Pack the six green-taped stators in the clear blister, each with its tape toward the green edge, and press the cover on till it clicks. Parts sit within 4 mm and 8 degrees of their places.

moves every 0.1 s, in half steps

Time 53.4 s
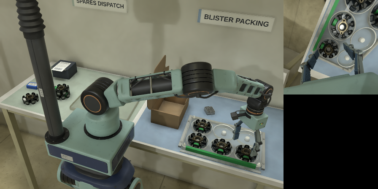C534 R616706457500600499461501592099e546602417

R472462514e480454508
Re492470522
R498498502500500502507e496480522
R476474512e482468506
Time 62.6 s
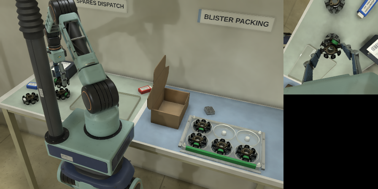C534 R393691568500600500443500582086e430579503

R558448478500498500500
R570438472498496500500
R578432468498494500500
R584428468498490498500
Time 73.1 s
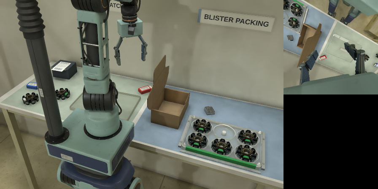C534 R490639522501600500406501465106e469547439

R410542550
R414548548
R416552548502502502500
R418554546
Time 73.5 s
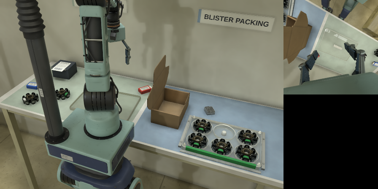C534 R471650533501600499406501466106e468547450

R418556546
R418558546
R416556544502502500500
R416554542
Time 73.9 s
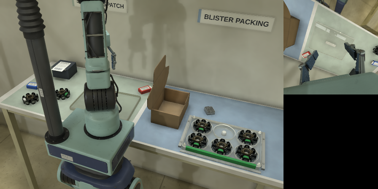C534 R453662542501600499406501467106e465549465

R416554542
R416554544
R414552542
R414550540502502502500e456532562
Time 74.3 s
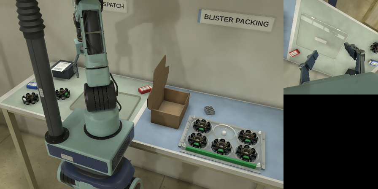C534 R434674551501600499405501467106e459555480

R412552540
R414552540
R412552540
R412550540
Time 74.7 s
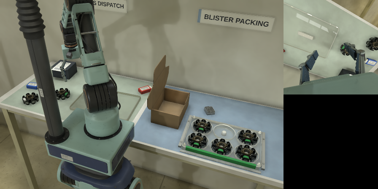C534 R414685559501600499405501468106e448564494

R412550540
R414550538
R420548534
R430546532
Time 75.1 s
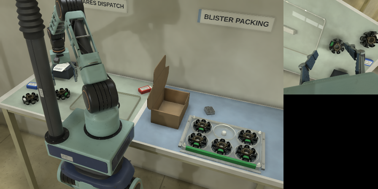C534 R396696566501600499405501468106e436576504

R448538524
R464530518
R480520510
hold
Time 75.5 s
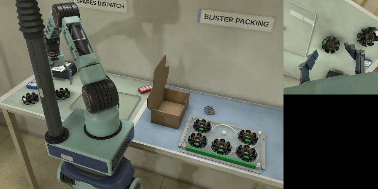C534 R389702569501600499405501468106e430585509

hold
hold
hold
R498516500
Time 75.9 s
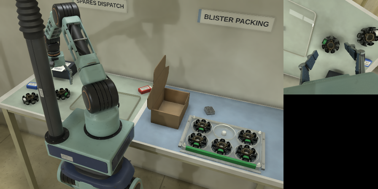C534 R389702570501600500405501468106e431584509

R498532498
R498544498500498500500
R500544500
R500536500
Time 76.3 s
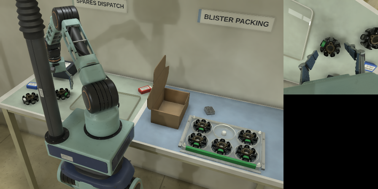C534 R389711569501600500406501467106e429588511

R500528500
R500516500
hold
hold
R500500500500500500460
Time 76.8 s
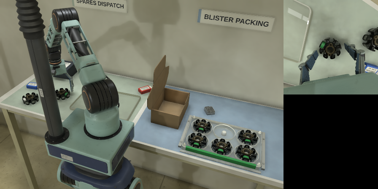C534 R389714569501600500406501467106e428591512

R500500500500500500460
R500500500500500500460
R500500500500500500460
R500500498500500500460
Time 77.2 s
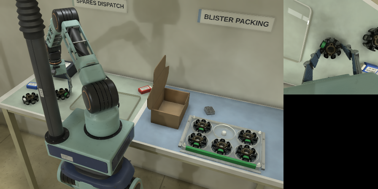C534 R389714569501600500406501467086e428591512

R500500500500500500490
R500498500500500500490
R500488500500500500490
R500474500
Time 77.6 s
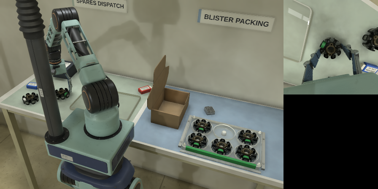C534 R389712569501600500406501467086e428590512

R500458500
R500452500
R500456500
R500470500
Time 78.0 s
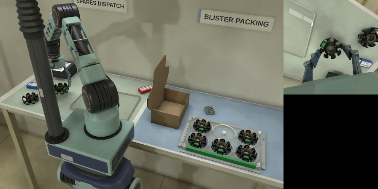C534 R389703569501600500406501467086e430585509

R500484500
hold
hold
hold
R514488496
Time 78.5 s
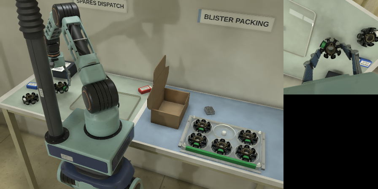C534 R389702569501600500406501467086e430585509

R530476492
R548462488500502500500
R562452482498504500500
R574444478498506500500
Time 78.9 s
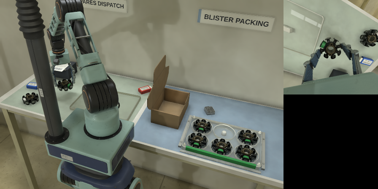C534 R398695567500600500405500468086e437577505

R584438476500508500500
R590434474500512498500
R590434474498514498500
R588438474498516498500
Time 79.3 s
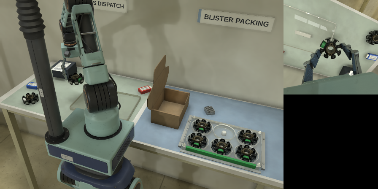C534 R417682562500600500403500476086e448564495

R590438474498520498500
R588438472498522500500
R590438472500522500500
R588440472500522498500
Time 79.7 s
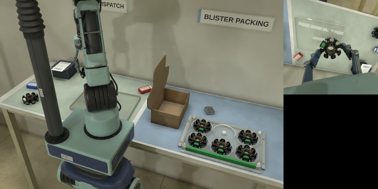C534 R437669556500600500400500492086e458556482

R590438472498524498500
R590440470498522498500
R590442470498522498500
R592442468500524498500
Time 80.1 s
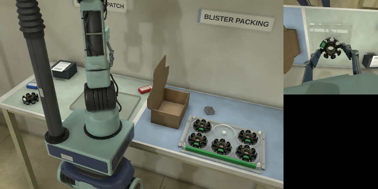C534 R456656549500600500400500508086e464551470

R592444468500524500500
R590448468500522500500
R590448468498520498500
R592450466498522498500
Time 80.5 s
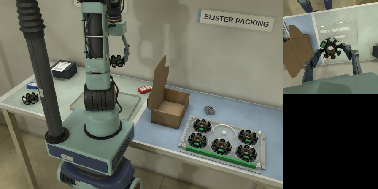C534 R476645542500600500403500525086e468548459

R596452464500522498500
R594456462500522500500
R594458460498522500500
R598462458498524498500
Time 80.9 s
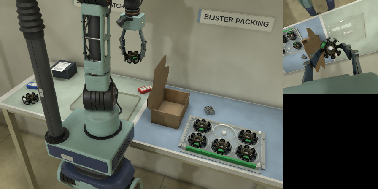C534 R494636535500600500408500539086e470548453

R598468456500522498500
R598476454500522498500
R598484452498522498500
R596496452498522498500
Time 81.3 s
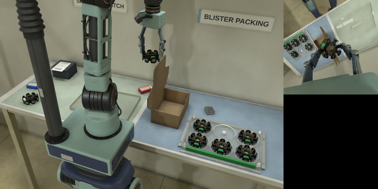C534 R518630524500600499417500556086e472548452

R594508450500522498500
R592520448500522498500
R590532448500522500500
R586546450500522500500
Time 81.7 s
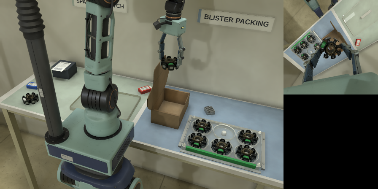C534 R539634513499600500428500569086e475548456

R582554454500522498500
R578560458498522498500e530512552
R578566460498522498500e536518560
R578568468500522498500
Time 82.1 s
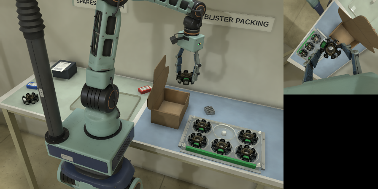C534 R557648504499600499440500580086e483551467

R578568468500522498500
R576570470500520498500
R574572474500516498500
R574574476500514498500
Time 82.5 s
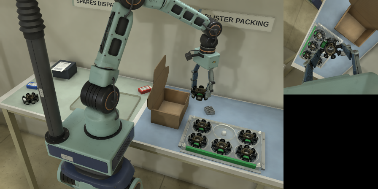C534 R574664498499600499453500588086e496558479

R574576478500512498500
R572576480500508498500
R570578482500506500500
R572580484
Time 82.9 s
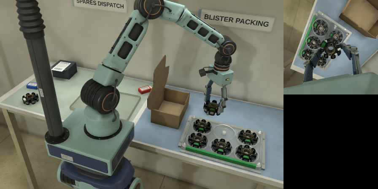C534 R590681493499600499459501591086e513570486

R570580486
R560572488
R548562492
R536548496
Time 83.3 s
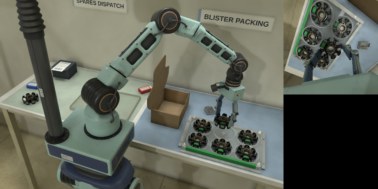C534 R603697490499600499460501592086e528584487

R522534498
R508516500
hold
hold
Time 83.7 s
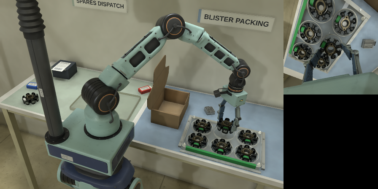C534 R606702489500600499460501592086e531588487

R500496500
hold
hold
R500510502
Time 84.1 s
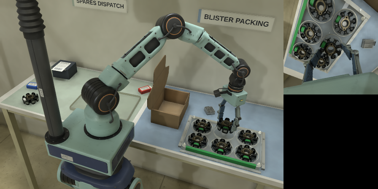C534 R606702489500600499460501592086e531588487

R500522506500502500500
R500528504
R498528502
R498526500
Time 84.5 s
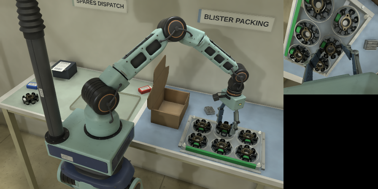C534 R606708490499600499461501592086e533591488

R500524500
R500520500e504514508
R500518500
R500510500
